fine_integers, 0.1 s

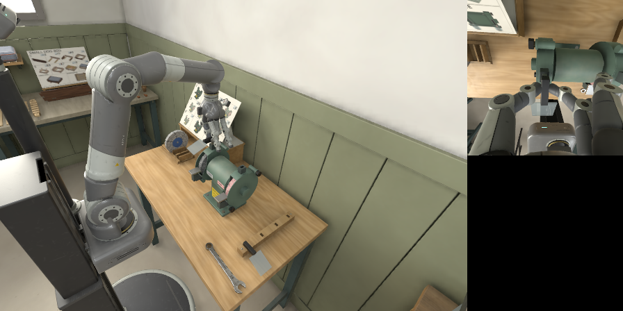R 534 119 325, -2 -3 -100, 2 -100 3, 10, tips 0 -18 175, 30 103 173, 0 15 178, -30 98 176. Base. Camera 34 -645 882, 52 62 -58, 79 -61 5
53416,11860,32509,31093,331,-312,953,0,-1753,17527,3034,10318,17326,0,1530,17769,-3034,9791,17563,0,0,0

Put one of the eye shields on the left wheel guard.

53423,11871,31998,31091,333,-310,0,0,103,16759,3034,10845,16926,0,-1266,16456,-3034,9784,17568,13,0,-1
